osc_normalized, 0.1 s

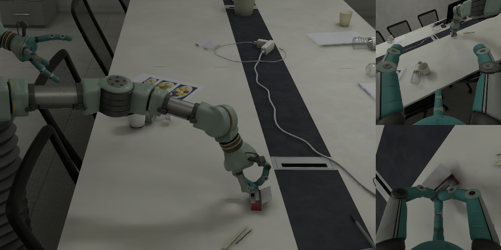R 604 -691 48, 33 -33 -88, -74 50 -46, 10, tips 0 -15 133, 7 5 130, -12 8 133. L 435 -11 281, 45 -85 -27, -81 -52 26, 142, tips 0 82 147, 71 -41 147, -71 -41 147. Camera -410 -1383 890, 64 60 -47, 69 -72 2

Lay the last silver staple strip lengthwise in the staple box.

[-0.010, -0.013, 0.004, -0.006, 0.002, 0.012, 1.00, 0.000, 0.000, 0.000, 0.000, 0.000, 0.000, 0.000, 0.000, 0.000, 0.000, 0.000, 0.000, 0.000, 0.000, 0.000, -1.00, 0.000, 0.000, 0.000, 0.000, 0.000, 0.000, 0.000, 0.000, 0.000]
